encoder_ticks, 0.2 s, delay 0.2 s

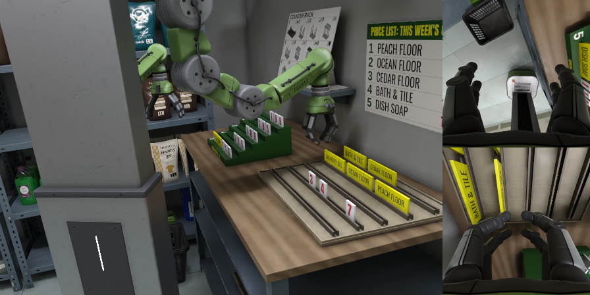R joints 48 4 40 67 124 143 -39, 383 -534 117, 0 1 -100, -41 91 1, 16, tips 19 -16 146, 18 16 146, -18 16 147, -18 -16 146. L joints -10 40 12 56 53 -138 152, 639 101 167, 0 0 -100, 0 -100 0, 126, tips 18 74 147, 18 -74 147, -18 -74 147, -18 74 147. Torso joints 797. Base. Camera -842 -469 503, 93 21 -31, 19 -98 -9
2600,2091,2500,2806,3461,3677,1606,16,19,-16,146,18,16,146,-18,16,147,-18,-16,146,1937,2507,2179,2689,2647,474,3782,126,18,74,147,18,-74,147,-18,-74,147,-18,74,147,797,0,0,2048

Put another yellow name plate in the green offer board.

2690,2297,2356,2667,3566,3524,1628,17,19,-16,146,18,17,146,-18,16,147,-18,-17,146,1938,2507,2179,2688,2648,474,3782,126,18,74,147,18,-74,147,-18,-74,147,-18,74,147,797,0,0,2048
